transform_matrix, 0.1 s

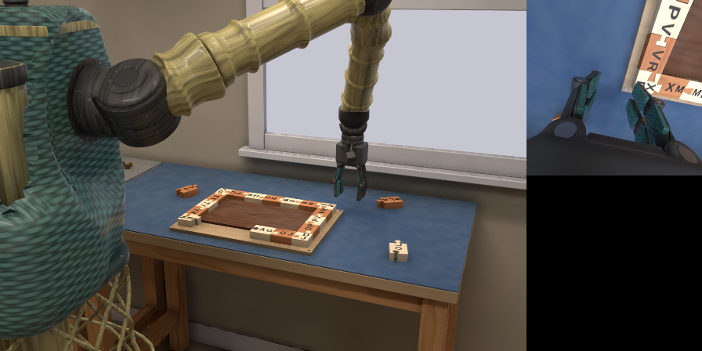R 734 -508 84, 0 1 -100, 18 98 1, 55. Base. Camera -841 -752 678, 90 29 -33, 30 -95 -1
matrix: -0.984 0.176 -0.005 0.734 0.176 0.984 0.007 -0.508 0.006 0.006 -1.000 0.084; gripper: 0.055
base: 0.000 0.000 0.000

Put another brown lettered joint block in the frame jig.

matrix: -0.867 0.498 0.003 0.781 0.498 0.867 -0.001 -0.549 -0.003 0.000 -1.000 0.084
